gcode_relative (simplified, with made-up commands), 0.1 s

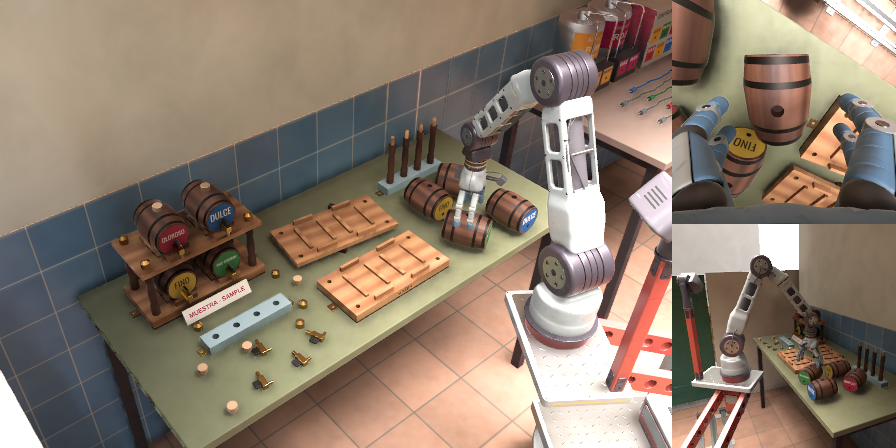R 442 -397 124, -1 3 -100, 44 90 2, 118, tips 18 -67 147, 18 67 147, -18 67 147, -18 -67 147. Base. Camera 925 1134 1329, -5 -78 -63, -100 6 0

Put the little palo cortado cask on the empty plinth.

G91 G1 X-0.4 Y-0.7 Z-0.5 A0.0 B0.0 C0.0 S117.7
